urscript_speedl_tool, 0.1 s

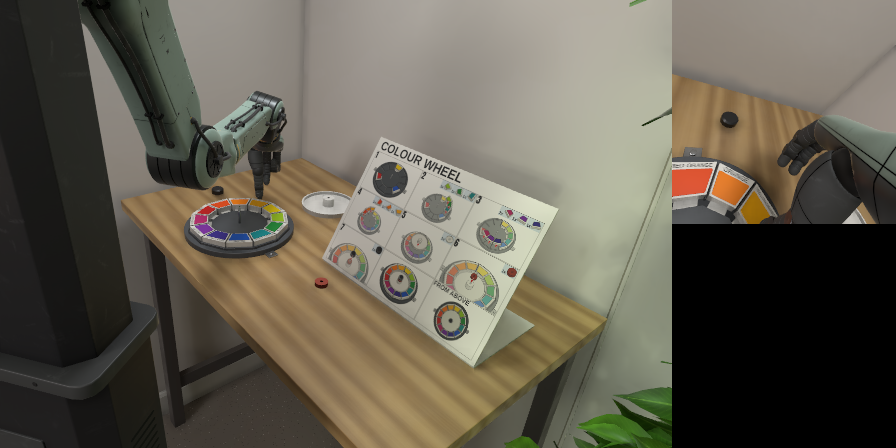R -166 541 1203, -1 100 -1, -5 1 100, 66, tips 20 13 149, 30 98 149, 8 98 150, -14 49 75. Base. Camera 615, 2 47 88, 100 -5 0

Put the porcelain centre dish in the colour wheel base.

speedl(in_tool([-0.270, 0.081, -0.015, -0.04, -0.02, 0.57]), a=5)
rq_move(94)
set_thumb([0.000, 0.000, 0.000])
set_index([0.000, 0.000, 0.000])
set_middle([0.000, 0.000, 0.000])
set_ring([0.000, 0.000, 0.000])
set_base([0.000, 0.000, 0.00])
